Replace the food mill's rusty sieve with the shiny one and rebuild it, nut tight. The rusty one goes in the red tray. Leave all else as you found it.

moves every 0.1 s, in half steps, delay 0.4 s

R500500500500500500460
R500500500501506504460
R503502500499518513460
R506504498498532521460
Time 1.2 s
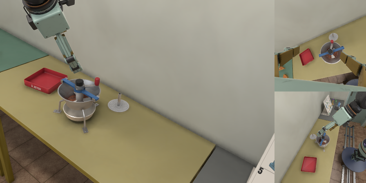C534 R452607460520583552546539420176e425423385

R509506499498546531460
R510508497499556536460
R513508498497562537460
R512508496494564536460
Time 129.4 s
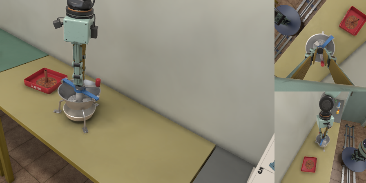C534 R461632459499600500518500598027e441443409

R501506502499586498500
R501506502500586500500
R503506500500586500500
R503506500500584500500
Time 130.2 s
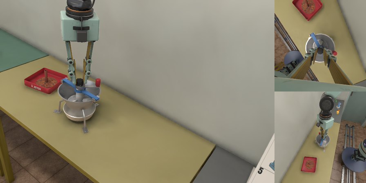C534 R461632459500600501599500515027e441443409

hold
R500506500500500500513
hold
hold
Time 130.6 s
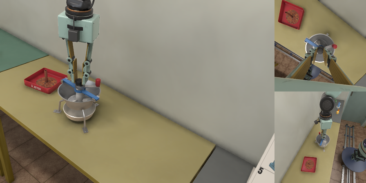C534 R461632459500600501598500482027e440443409

hold
hold
R500498500500476500500
R500500500500444500500
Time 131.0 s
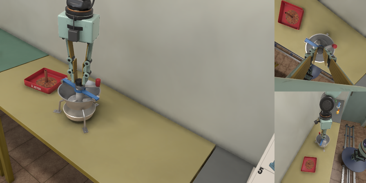C534 R461633459500600501598500482039e441443409

R500500500500424500500
R500500500500418500500
R500500500500416500500
R500500500500416500500
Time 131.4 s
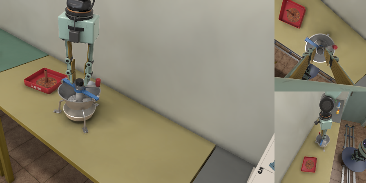C534 R461633459500600501600500500040e441443409

R500500500500414500500
R500500500500414500500
R500500500500414500500
R500500500500414500500
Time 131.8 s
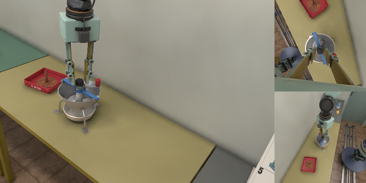C534 R461633459500600501583500556040e441443409

R500500500500414500500
R500500500500414500500
R500500500500414500500
R500500500500414500500
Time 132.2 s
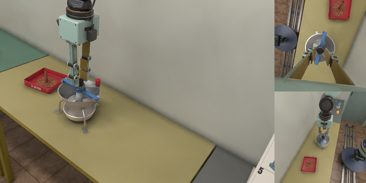C534 R461633459499600500534500594040e441443409

R500500500500414500500
R500500500500414500500
R500500500500414500500
R500500500500414500500
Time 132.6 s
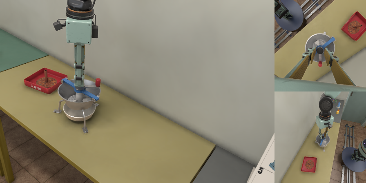C534 R461633459499600500473500596040e441443409

R500500500500414500500
R500500500500414500500
R500500500500414500500
R500500500500414500500
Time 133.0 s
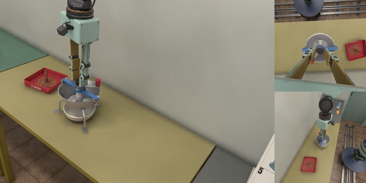C534 R461633459499600500422500562040e441443409

R500500500500414500500
R500500500500414500500
R500500500500414500500
R500500500500414500500
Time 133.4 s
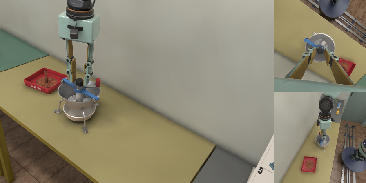C534 R461633459500600499400500504040e441443409

R500500500500414500500
R500500500500414500500
R500498500500414500500
R500498500500414500500
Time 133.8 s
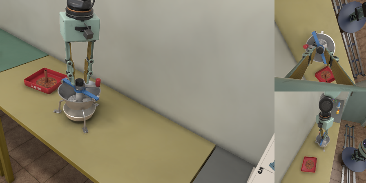C534 R461633459500600499416500445040e440443409

R500500500500414500500
R500502500501416502500
R500500500501416502500
R502498499500418500500
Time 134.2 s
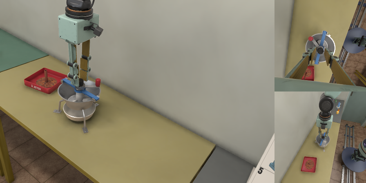C534 R461632459501600499464500407040e440443409

R500500500500418500500
R500500500500426500500
R500500500500454500500
hold
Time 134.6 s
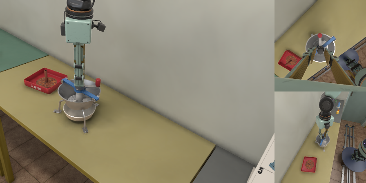C534 R461632459500600500524500403040e440443409

R500500500500498500500
R500500500500500500460
R500500500
hold
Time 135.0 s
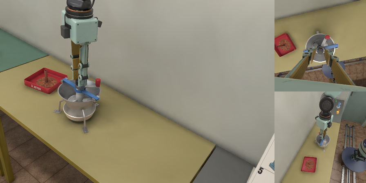C534 R461632459500600500557500418040e440443409

hold
hold
hold
R500500500500508500500
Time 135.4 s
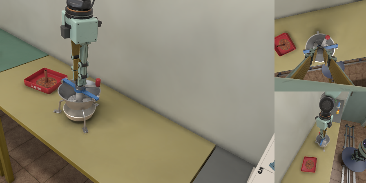C534 R461632459500600500557500418027e440443409

R500500500500538500500
R500502500500566500500
R498502501500580500500
R500502503500582500500
R500502503500584500500
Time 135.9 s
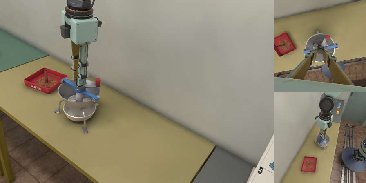C534 R461632459500600500553500415027e440443409

R501502502500584500500
R500502503500586500500
R500502503500586500500
R500502503500586500500
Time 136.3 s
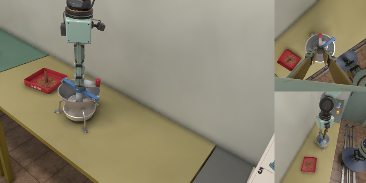C534 R461632459500600500498500400027e440443409

R500502503500586500500
R500502503500586500500
R500502503500586500500
R500502503500588500500
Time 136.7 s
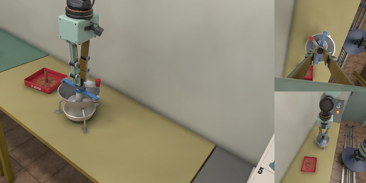C534 R461632459500600500441500420027e440443409

R500502503500586500500
R501502504500586500500
R501502504500586500500
R501502504500588500500
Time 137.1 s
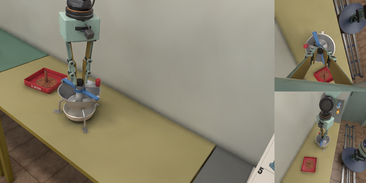C534 R461632459500600500405500470027e440443409

R501502504500586500500
R502502503500586500500
R502502503500586500500
R502502503500586500500
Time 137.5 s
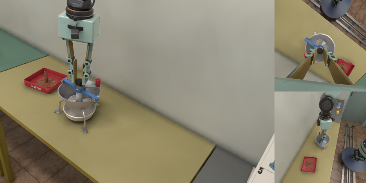C534 R461632459500600500405500531027e440443409

R502502503500586500500
R502502503500586500500
R502502503500588500500
R501502502500586500500
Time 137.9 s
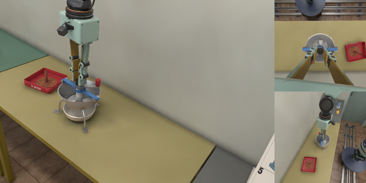C534 R461632459500600500441500581027e440443409

R501502502500586500500
R501502502500586500500
R501502502500586500500
R501502502500586500500
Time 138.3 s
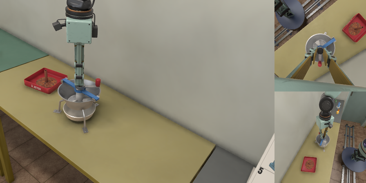C534 R461632459499600500500500600027e441443409

R503502500500586500500
R501502502500586500500
R501502502500586500500
R501502502500584500500
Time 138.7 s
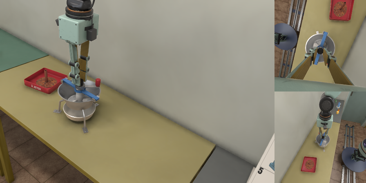C534 R461633459500600501558500581027e441443409

R501502502500582500500
R501502502500582500500
R501502502500564500500
R501502502500532500500
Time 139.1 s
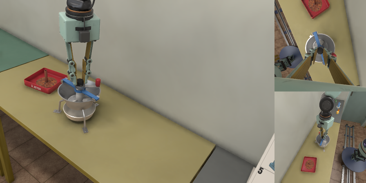C534 R461633459500600501595500532027e441443409

R501502502500508500500
hold
hold
hold
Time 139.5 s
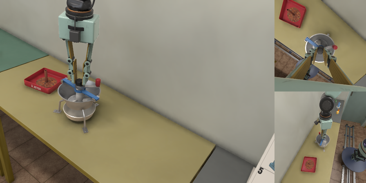C534 R461633459501600500598500482027e440443409

R500502500500498500513
hold
hold
hold
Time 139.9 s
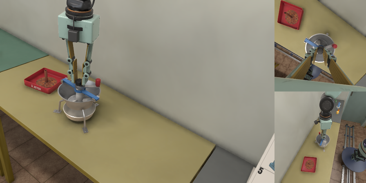C534 R461633459500600500598500481027e440443409

hold
hold
R500500500500482500500
R500500500500450500500
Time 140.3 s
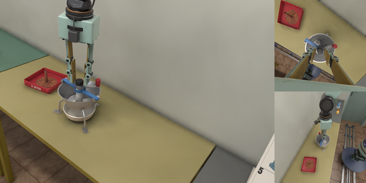C534 R461633459500600500598500481040e441443409

R500500500500426500500
R500500500500418500500
R500500500500418500500
R500500500500416500500
R500500500500414500500
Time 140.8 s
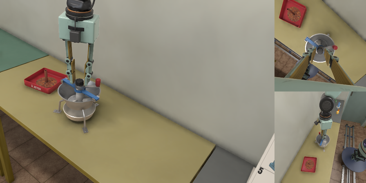C534 R461633459500600500600500504040e441443409

R500500500500414500500
R500500500500414500500
R500500500500414500500
R500500500500414500500
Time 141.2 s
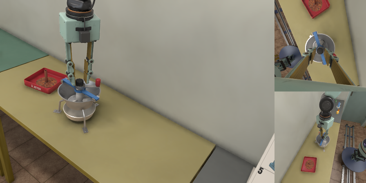C534 R461633459500600500580500560040e441443409

R500500500500414500500
R500500500500414500500
R500500500500414500500
R500500500500414500500
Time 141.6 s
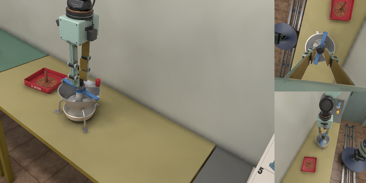C534 R461633459500600500530500595040e441443409

R500500500500414500500
R500500500500414500500
R500500500500414500500
R500500500500414500500
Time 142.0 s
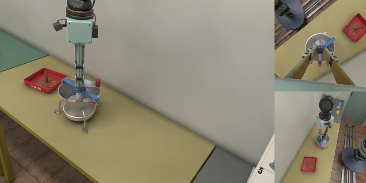C534 R461633459500600500468500595040e441443409

R500500500500414500500
R500500500500414500500
R500500500500414500500
R500500500500414500500
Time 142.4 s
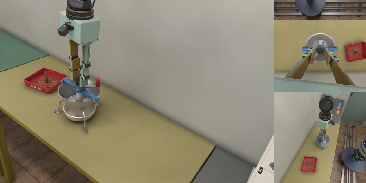C534 R461633459500600500419500558040e441443409

R500500500500414500500
R500500500500414500500
R500500500500414500500
R500500500500414500500
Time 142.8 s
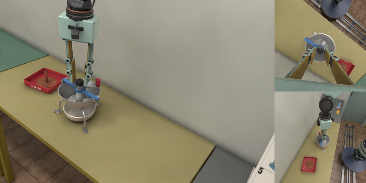C534 R461633459500600500400500500040e441443409

R500500500500414500500
R500500500500414500500
R500500500500414500500
R500500500500414500500
